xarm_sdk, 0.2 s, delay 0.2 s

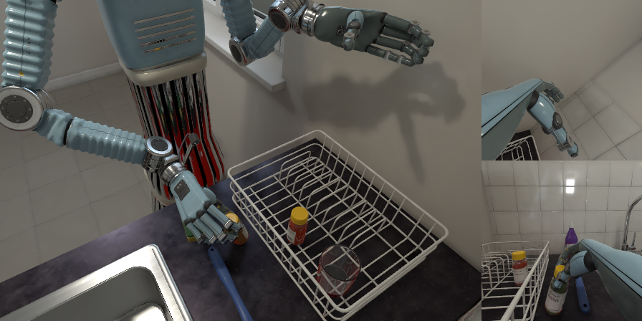R 466 -51 99, 33 61 -72, 94 -24 23, 34, tips 16 65 127, 26 114 128, 6 116 128, -11 110 122, -27 113 106. L 515 256 458, 83 -55 -5, -55 -83 2, 108, tips 16 -23 126, 25 -155 127, 7 -155 127, -11 -156 122, -28 -156 103. Camera 842 -241 706, -62 36 -70, 52 85 -2
right.set_servo_cartesian([466.3, -50.7, 98.6, 162.7, -40.8, 87.3])
right.set_gripper_position(264)
right.move_thumb(16.2, 65.0, 126.9)
right.move_index(25.6, 113.9, 127.8)
right.move_middle(6.0, 116.2, 127.6)
right.move_ring(-11.0, 109.9, 122.4)
right.move_little(-27.2, 113.3, 106.1)
left.set_servo_cartesian([514.8, 255.6, 458.1, 156.8, -86.9, -10.3])
left.set_gripper_position(850)
left.move_thumb(16.1, -22.8, 126.3)
left.move_index(24.9, -155.3, 127.3)
left.move_middle(6.5, -155.1, 127.3)
left.move_ring(-11.3, -155.8, 122.5)
left.move_little(-28.0, -155.7, 103.1)

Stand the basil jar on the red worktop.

right.set_servo_cartesian([465.3, -51.3, 88.8, 162.9, -40.7, 86.9])
right.set_gripper_position(148)
right.move_thumb(16.9, 72.8, 125.9)
right.move_index(24.6, 106.6, 126.4)
right.move_middle(6.2, 110.3, 126.2)
right.move_ring(-11.1, 110.2, 122.4)
right.move_little(-27.3, 113.1, 106.1)
left.set_servo_cartesian([514.7, 255.5, 458.2, 156.9, -87.0, -10.5])
